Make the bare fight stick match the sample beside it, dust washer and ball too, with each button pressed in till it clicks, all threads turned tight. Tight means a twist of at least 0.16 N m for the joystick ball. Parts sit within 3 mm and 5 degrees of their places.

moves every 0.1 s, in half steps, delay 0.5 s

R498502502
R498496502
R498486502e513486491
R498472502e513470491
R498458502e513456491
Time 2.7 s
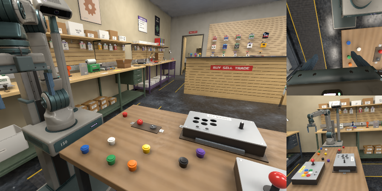C518 R413531338499600500547500588110e370461416

R498448502e511454491
R498444502e511454491
R498450502e511456491
R498458502e513456489
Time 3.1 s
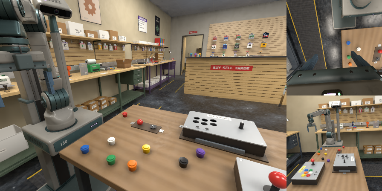C518 R413528338499600501547500588110e370461416

R498460502e513456489
R498460502e515456489
R498460502e515456491
R498458502e515456491
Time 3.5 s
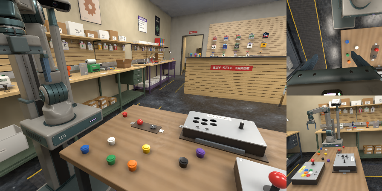C518 R413518338499600500547500588110e370452417

R498456502e513456489
R498458502e513456489
R498462502e513456489
R498470502e515456489
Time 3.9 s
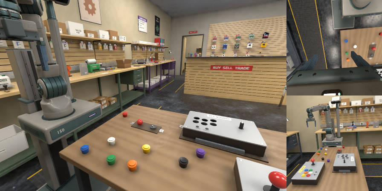C518 R413509338499600500547500588110e369443417

R498482502e515470489
hold
hold
R498500504
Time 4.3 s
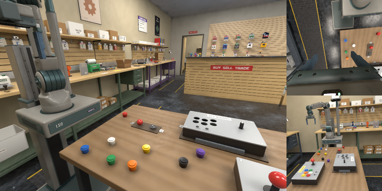C518 R413501338499600500547500588110e369434417

hold
hold
B500500501
B499500506
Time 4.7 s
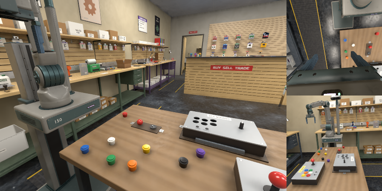C518 R413498338499600501547500588110e370428416

B496500515
R498500502 B493500527
R498500504 B490500538
B488500548
B486499557
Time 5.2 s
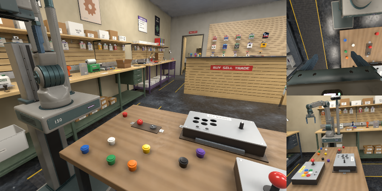C518 R413497339499600501547500588110e369428417

B484499565
R498500502 B482499571
B480499576
B479499582
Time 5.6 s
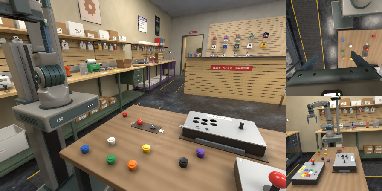C518 R417497344499600501540500591110e368428418

R498502502 B478498586
B478498589
B478498589
B477498591
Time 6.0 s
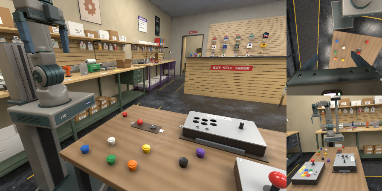C518 R425497359499600500523500597110e364428422

R494500502 B477498587
B479498582
B481498577
B483499570
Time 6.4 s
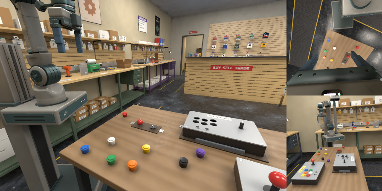C518 R431497379499600500500500600110e357428426

B484499561
B486499554
R510504501 B489499546
R496498498 B491499536
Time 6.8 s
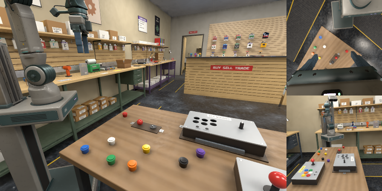C518 R432497401499600500476500597110e348428429

B493499525
B496500514
R502500498 B501500506
B507500506
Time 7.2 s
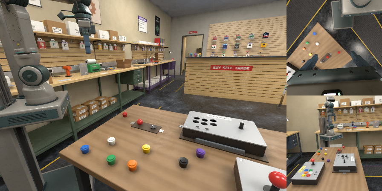C518 R430498416499600499460500592110e344428430

B516500514
B526500525
B536501535
R502502504 B545501544
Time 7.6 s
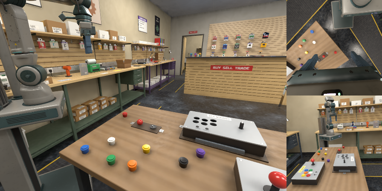C518 R428498421499600499454500589110e341428430

B552502550
B559503555
B564504562
B569504565
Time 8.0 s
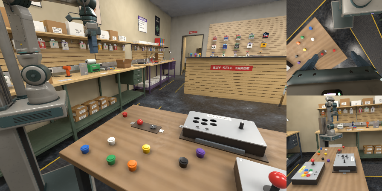C518 R434497428499600500451500587110e346428433

B573505566
B576504566
B575505571
B575505570
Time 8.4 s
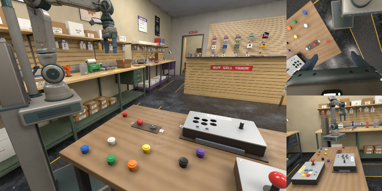C518 R451498454499600500439500579110e362428446

B574505569
B571505564
B566504560
B560504555
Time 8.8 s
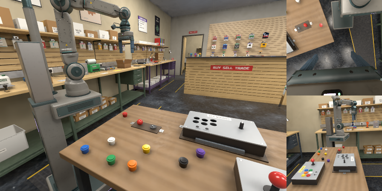C518 R469497491499600500426499567110e381428467

B554503548
B547503543
B539502535
B530502526
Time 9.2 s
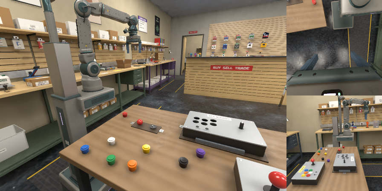C518 R479498536499600499414500551110e397428492

B521501516
R488496495 B511501508
hold
hold
